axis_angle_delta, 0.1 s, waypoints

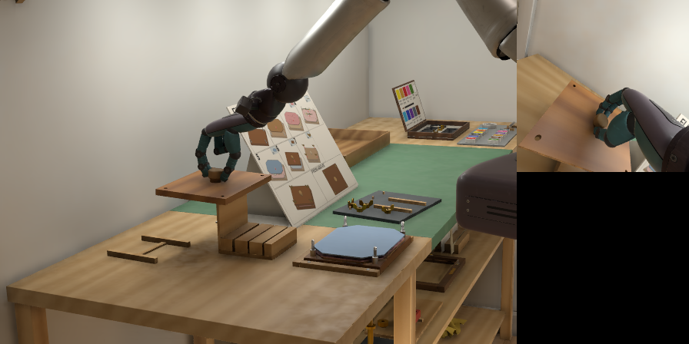R 706 131 164, 20 7 -98, 93 30 21, 21, tips 14 28 124, 24 64 125, 6 65 125, -10 43 56, -22 42 51. Base. Camera -477 1111 505, 72 -66 -22, -68 -73 -4

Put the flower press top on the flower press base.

position: -8.7 -6.9 -0.1; rotation: -0.08 0.27 -0.96 1.2; gripper: 0.6; thumb: 0.4 2.7 -1.0; index: -0.2 -1.2 -0.4; middle: -0.1 -1.2 -0.5; ring: 0.0 0.0 0.0; little: 0.1 -0.1 0.1
base: 0.0 0.0 0.0
